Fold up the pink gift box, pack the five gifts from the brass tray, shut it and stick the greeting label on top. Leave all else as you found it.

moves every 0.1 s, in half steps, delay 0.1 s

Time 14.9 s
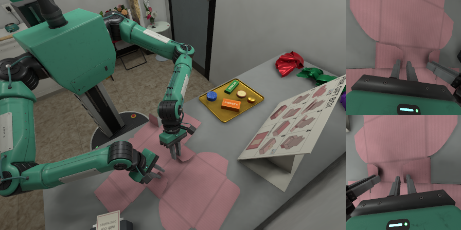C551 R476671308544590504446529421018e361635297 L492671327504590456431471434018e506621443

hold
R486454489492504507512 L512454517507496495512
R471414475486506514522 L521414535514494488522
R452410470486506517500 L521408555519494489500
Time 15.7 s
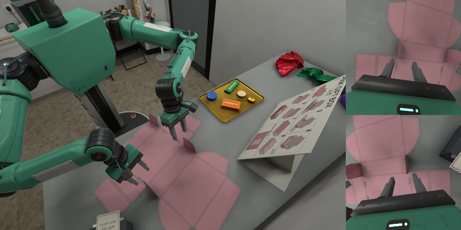C551 R459654300528596492438512422050e356623291 L498654346513595473433488427050e511608449

R399532463503502512500 L520532607512498504500
R406546461502500507500 L525548601506500505500
R407554460503500505500 L527554601506500505500
R410556459503500505500 L527556598505500504500e505518591
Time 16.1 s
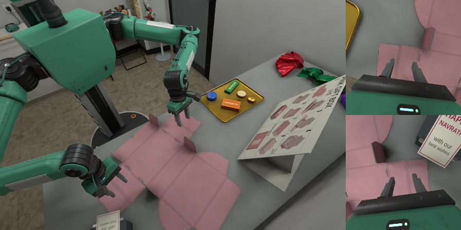C551 R438662291521598493437508423050e337621289 L503662368510598480434492425050e515611467

R417552460 L525552591505500504500e501512585
R449530478502500501500 L515532558
R481510492502500501500 L505510522
hold
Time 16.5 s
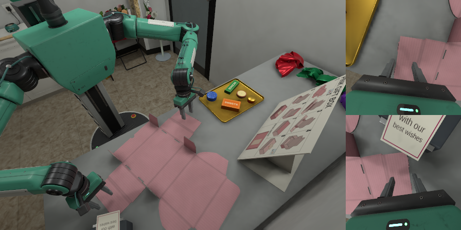C551 R424670285519598495437508423050e321620291 L507671383508598483434492425050e516614485

hold
L499498502
hold
hold
hold
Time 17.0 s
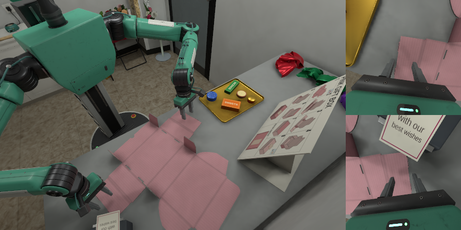C551 R424671284518598495437508423050e320620291 L507671384508598483434493425050e516614485

R501520506 L500524500
R504538511 L498544499
R509532517 L492534494
R514508518 L487508487
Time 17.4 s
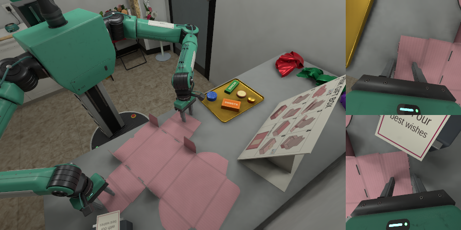C551 R424676286518598495437508423050e321622291 L507676383508598483434493425050e515616484

R510502516 L487506487
hold
hold
R505488507499500502500 L492490491499500502500
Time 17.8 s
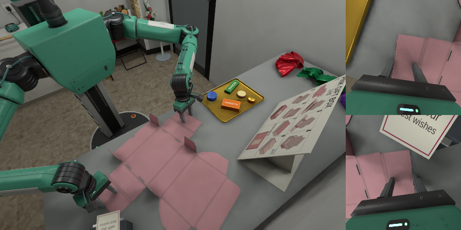C551 R425676287517598494436506423051e323623291 L506677382510598485434495425051e515617482

R507476508496502505500 L490476490502500497500
R509468512487504510500 L489466489510498490500
R512468517480504515500 L486466489518496484500
R510470513477506520500 L490470490522494479500
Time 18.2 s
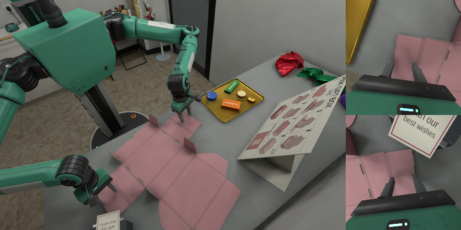C551 R426672288511598486435496424050e326622290 L505672380515598492435503424050e516615478

R511472511475506521500 L490472490525492479500e495472425
R512474514475506521500 L487474487525494479500e490474419
R509480515479504517500 L487478487519496482500e489478430
R499496504495500503500 L497494500504498495500
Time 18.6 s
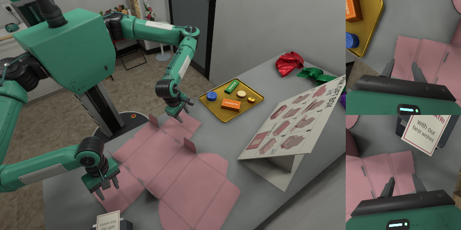C551 R429667290496595470434476429050e340622289 L503667378529595508440524424050e515609462

R489508491513498490500 L509508515487502510500
R483514486522496482500 L515518522478506518500
R483516486523494480500 L514520521475506521500
R484520485523494480500 L514520521475506521500
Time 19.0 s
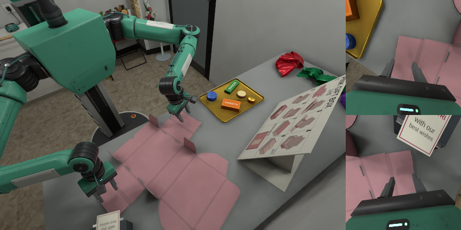C551 R427669289503597477434485427050e335622289 L504669380523597500438515423050e516610467

R485520483523494480500 L514520518477506520500
R484520485522494479500 L514522518477504520500
R489518491522496479500 L509522515477504520500
R502510507518496484500 L494510498480504515500
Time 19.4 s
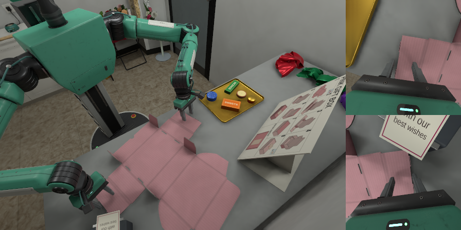C551 R424674285518598495437507423050e322621291 L507674384508598483435492425050e516615483

R515496522514496488500 L481496482486504512500
R518476522516496487500 L481476480486504512500
R512460517517498485500 L486460486483504515500
R511454519517498485500 L484454488483504515500e502490514
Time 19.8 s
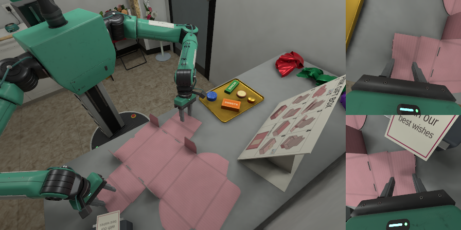C551 R427671288528596508440524423050e319622291 L504672380497596471434477429050e515618488

R514458524516496487496 L482460484484504513496
R515472522509496492500 L481472480488502509500
R518484522502498497478 L481486480495500503478
R517498521500500500500 L484500482500500500500
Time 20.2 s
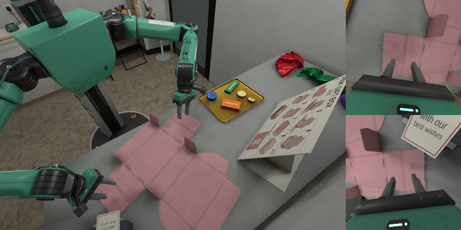C551 R430664293535592517444535425036e317621291 L501664376489592462435464433036e515616490

R512510514499502502475 L490510487502500497475
R500512500 L502512501
R490508490499500502500 L510508513
R489502491 L507504513
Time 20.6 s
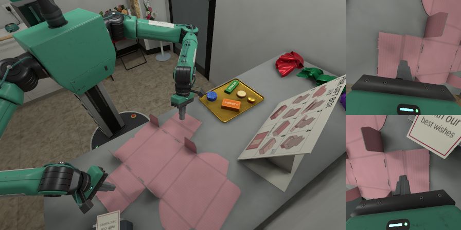C551 R431666294535592516443534425000e320622291 L500666375490592463434466432000e515617487

R495500496 L502500507
hold
hold
R487506487488502509525 L513506516512498491525
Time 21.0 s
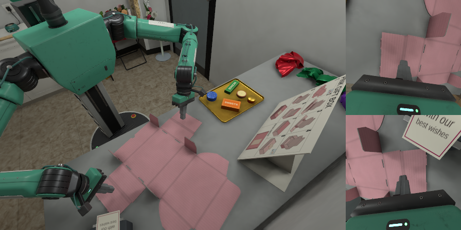C551 R431666293534593516443534425000e319622291 L500667376490592463435466433000e515618489

R474514472478506518540 L529514531523496480540
R469516465473508522540 L534516534527494478540
R470516466474506520529 L531514532525494479520
R481508480484504513500 L518508522516496487500
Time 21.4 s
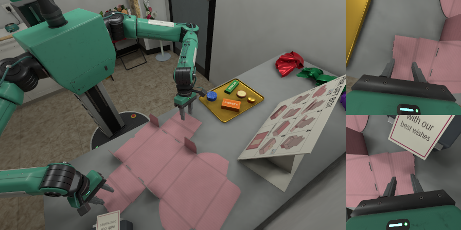C551 R425670287523597499437514423049e320621291 L506670381503597478434486426050e516615486

L505502509
R499498502499500502500 L500498503501500498500
hold
hold
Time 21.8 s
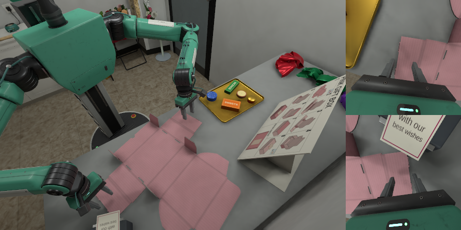C551 R424671285518598495436508424050e321620291 L508671383508598483434492425050e516614485

hold
R500522503 L500524500
R502544507 L498544499
R509536512 L492536491
R512510517 L486512486e499504479
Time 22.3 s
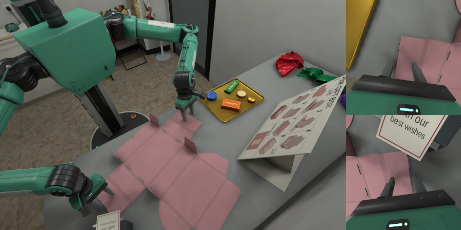C551 R424676285518598495436508424050e321622291 L508676383508598483434492425050e515617484

R512506517 L487506487
R509506512501500498500
R507506508
hold
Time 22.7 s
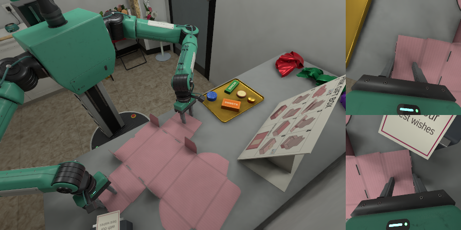C551 R425676287517598493435506424051e323623291 L507677381509598484434494425051e515616482

R507504508 L494504495
R508492509500500500500 L492492494500500500500
R510478510496500505500 L492478491504500495500
R510468513487502510500 L489468489511498489500
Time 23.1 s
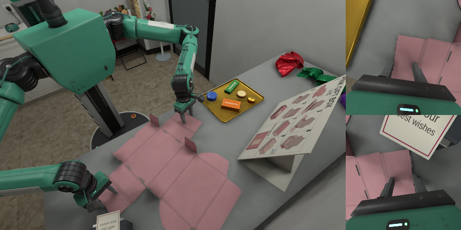C551 R426675287515598491435503424052e324623291 L507676381510598486434496425051e515616481

R511468519480504515500 L484466488518496484500
R514472521478504518500 L481470485522494482500
R518474522480504519500 L481472482522494482500
R520478523481504518500 L481476480522496482500
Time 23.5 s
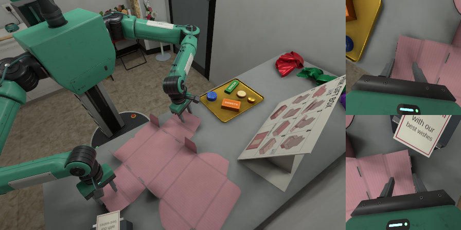C551 R427670288503597477433485427052e333622289 L506670380522598500437514423052e516611470

R520482523480504515500 L481482480519496482500
R515492520488502509500 L484490485510496490500
L489498491501500498500
hold
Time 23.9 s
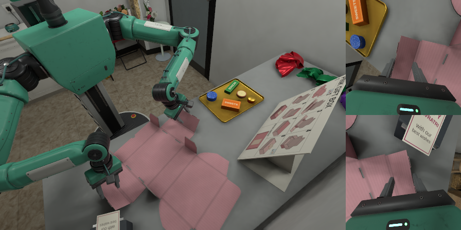C551 R429665291490592463434466433052e345621289 L504666377535593515443534425051e514608456

R504504508
R502506507505500497500 L496506499495500503500e502496504
R497512500513498490500 L501512506487502510500e508502532
R491520493522494482500 L506518512480504519500e511516560
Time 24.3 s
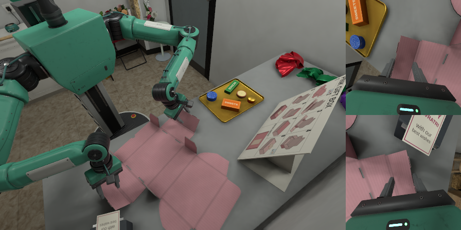C551 R429665291491593464434467432052e345621289 L504666377534593514442532425051e514607456

R487524490526494477500 L510524516474506523500e510526574
R487522490526494477500 L510524516474506523500
R487520490526494477500 L511522519474506523500
R484518488525494479500 L511520519475506521500
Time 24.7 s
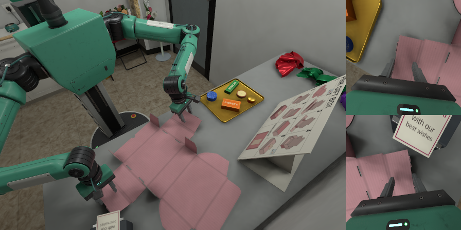C551 R426671287506598481434490426050e332622289 L506671380519598496436510424050e516611471

R483518486523494480500 L512520520477504520500
R487518487522496482500 L510520516478504518500
R492512494513498487500 L507514511486502512500
hold
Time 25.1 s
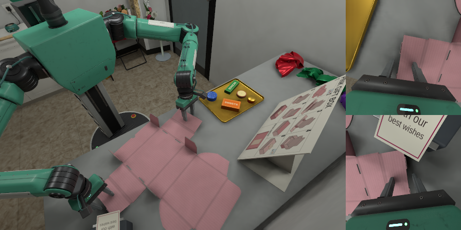C551 R423675285520598498437511424050e320622291 L509675384505598480434489426050e515616486

hold
R499498502500500500500
R502498504 L497498500497502500500
R512496514505498497500 L489496489495502503500
R519490525512498491500 L481490480491502508500
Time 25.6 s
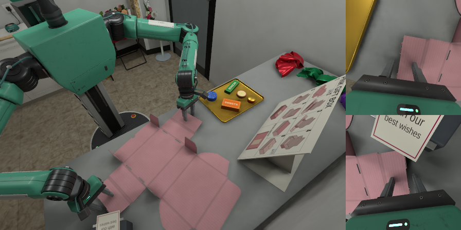C551 R423675285522598498437513424050e319622291 L509675383504598478433487427050e515616488

R515474522514498488500 L481474480486504512500
R511460519514496486500 L483460486483504515500
R516456525518494484500 L480456484480504515500
R519460525517494485495 L476462481483504515496
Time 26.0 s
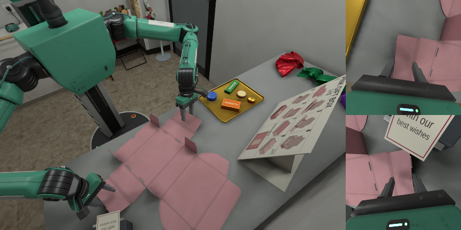C551 R427670288529595508440524424051e318621291 L506670380496595470434475429050e515617489

R517472524512498491500 L477474477490504510500e502494494
R519484525505500497478 L477486477495502503478e502496478
R518500522500500500500 L482498481500500500500
R513512516497500500475 L487510487501500498474
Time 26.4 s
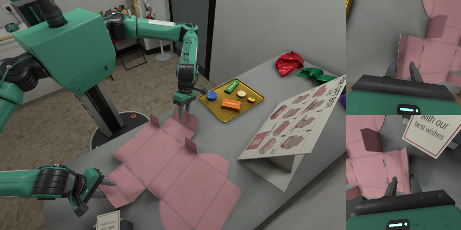C551 R430664293535592516443535426025e319621291 L501664375489592462434465433026e515616488

R502512501497500500500 L500512500501500498500
R490508490 L509510512
R490504490 L509506512
hold
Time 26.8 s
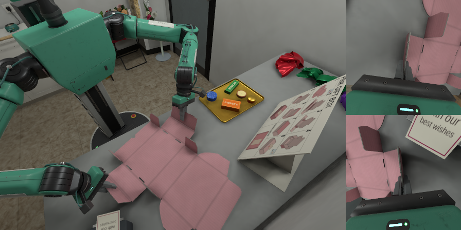C551 R432667294535592515442535426003e320622291 L501667374490592463435466432003e515617487

hold
L505498509
R494496498493496505500 L504496508507504495500
R502486507483498515500 L497486498517500485500
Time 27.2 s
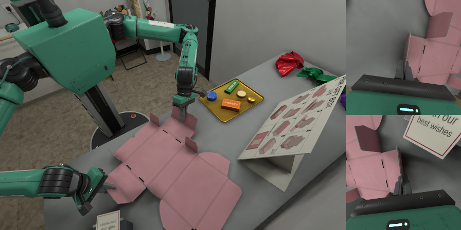C551 R432667294536592516442536427003e319622291 L501667374489592462436464432003e515618488

R510472516473500525500 L487474487526498477500
R518462522471502523500 L481462480527498475500
R520458526478500518500 L477458477523498480500
R524458531480500515500 L473458473518498484500
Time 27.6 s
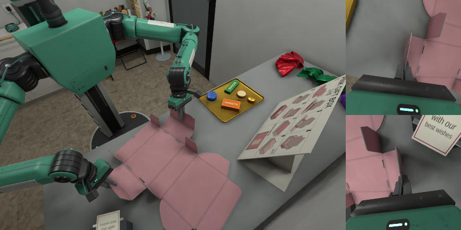C551 R434662296523597500436515424002e329621290 L499663372503597477434485427002e516612475

R527464534483502512500 L471464469514496486500
R532468540489500507500 L469468465509498492500
R533474542 L467474461e489484446
R537482544 L464480459e488486450
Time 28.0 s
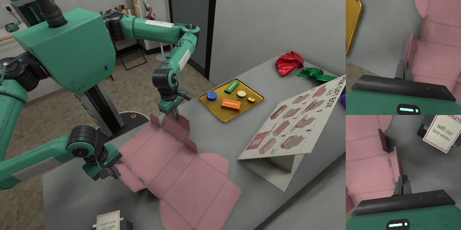C551 R439654303512599489434499425002e344618289 L493654365513599490434501425002e515606459

R535488543 L464488461
R523496529 L477494477
hold
hold
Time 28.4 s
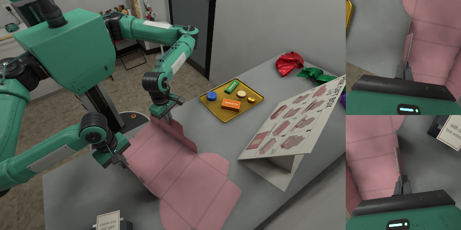C551 R446651310512599489434499425002e353619289 L487652358513599490434501425002e512603450

hold
R497500500500500497515 L502498501497498500515
R484502485500500497512 L515500517497498500512
R472504471501498496535 L527502534497500500534
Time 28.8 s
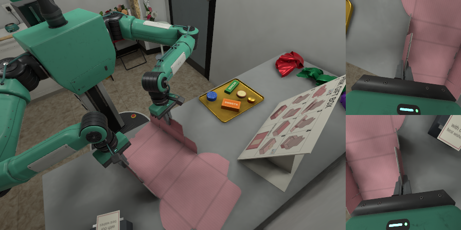C551 R446651310512599488434499425006e353619289 L487652358513599489434500425006e512604450

R472494471502498497500 L526494535496500502500
R481478480504498498500 L517480526495500503500
R496448486504500498500 L504448518494500501500
R511426489506500499500 L488424516492500497500
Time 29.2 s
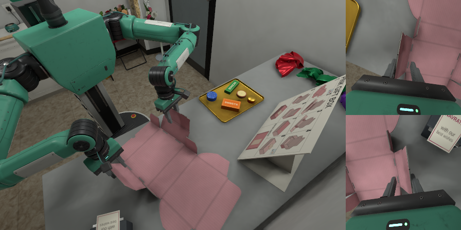C551 R440650304514599491435502424041e345617288 L492650364512598486434497425040e515604459

R539444483510500503500 L455442525485498490500
R564476474515498507506 L426474539475496483507e506496528
R579498468521498509500e587502515 L413498546468496480500e505506527
R580506466522498507503 L410508546466496478503
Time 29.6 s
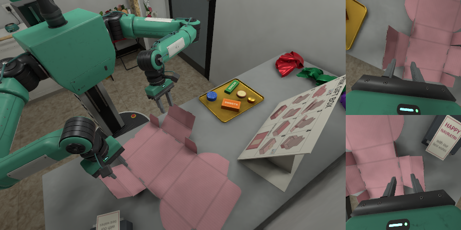C551 R448639300512599499435507424047e354613288 L483639369519595475435493424047e516600464

R569522471523498510500 L422524540467496474500
R553538478520498513500e572492521 L438540530465496470500
R533560488519498518500e558492520 L462562519465494467500
R515568494516498518500 L483572509466494466500
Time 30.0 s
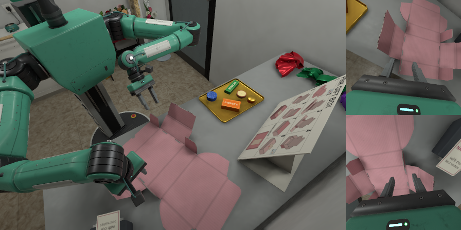C551 R463644293503599517436515425050e372612293 L466644377538580452435486425050e516606464

R504548498511498511500 L491550505479496475500
R499518502 L496518502492498491500
L497500500
hold
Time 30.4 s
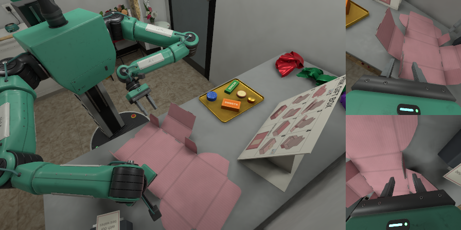C551 R466654292494596526435516425050e378613295 L464654379551564442436484425050e513616461

hold
hold
hold
R502520501 L499516502
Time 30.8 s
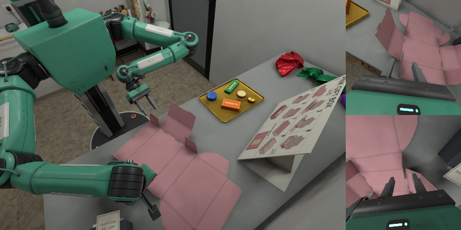C551 R465654292494597525435516425050e377614295 L464654379551564442436484425050e513616461

R502540501 L500536500e496516505
R503550500 L501544498e496518505
R503546500499498502482 L500540500498500499482e495518503
R502528504498498503500 L497524500502500497500e495514496
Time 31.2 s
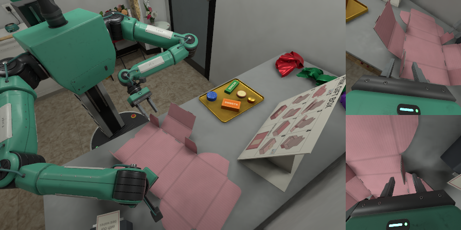C551 R466660292494597525435516425050e378617296 L464660378551564442436484425050e512619461

R501506506496500502474 L497506500504500495465e496504489
R500496503495500503500 L497498500505500497500
R500496503495500503500 L497498500505500497500
R500498503496500502500
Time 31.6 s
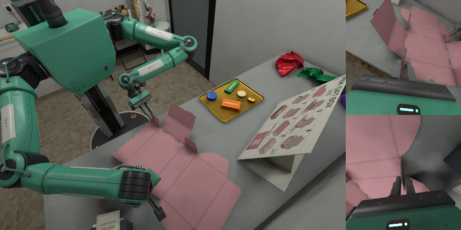C551 R466665293492597523436512425014e379618297 L464664378553564444435488425014e511621459

hold
hold
R499496502500500500486 L497498500500500500486
hold
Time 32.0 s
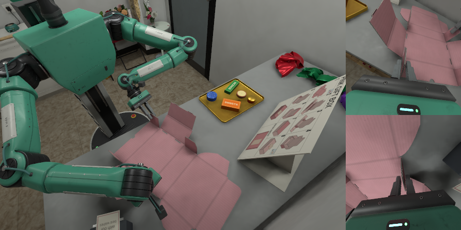C551 R467666293491597521436510424014e380617297 L464664378554564445435489425014e511621458

L499498502
hold
hold
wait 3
L498498499
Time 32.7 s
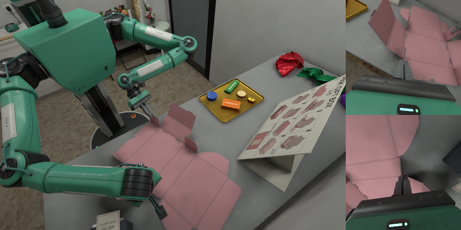C551 R467665292491597521435510424002e380617297 L463664378554564445435489425002e511621458

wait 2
L500498500498500499500
hold
R498498506498500499506 L500496500502500501506
R494496511487500494500 L503492492514500508500
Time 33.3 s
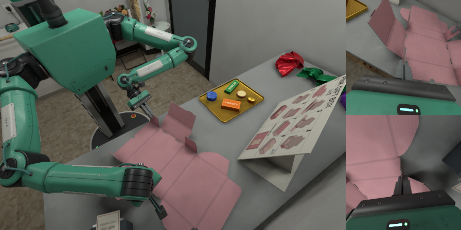C551 R467665292491597521436510424002e380617297 L463664378554564445435490424002e511621458

R492494517475502490500 L510488485526500518500
R490494520470502489500 L512488481533502523500e505464491
R490496523470504489500 L513488480535502523500
R490498523470504489500 L515490478533502523500
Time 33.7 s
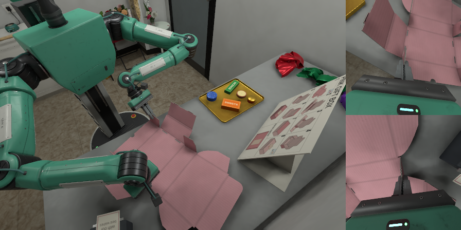C551 R466664295497600503435500424003e375617295 L465662375545579458435497424002e512615456

R489498524470504489500 L515490478533502523500
R487500526471506488500 L515492478533504526500
R487502526471508485500 L513492477533504526500
R487504526473510486500 L515494478530504526500
